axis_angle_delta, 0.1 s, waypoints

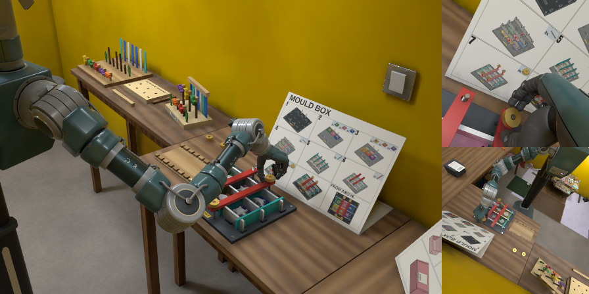R 570 -434 75, 0 1 -100, 92 -39 0, 36, tips 15 21 124, 24 72 125, 6 72 125, -10 40 65, -21 39 58. Base. Camera -449 -973 833, 70 50 -50, 59 -81 2

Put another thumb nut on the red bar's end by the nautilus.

position: 0.8 1.6 2.0; rotation: 0.02 0.02 1.00 5.0; gripper: 4.2; thumb: 0.0 -0.3 0.0; index: 0.0 0.2 0.0; middle: 0.0 0.2 0.0; ring: 0.0 0.0 0.0; little: 0.0 0.0 0.1
base: 0.0 0.0 0.0
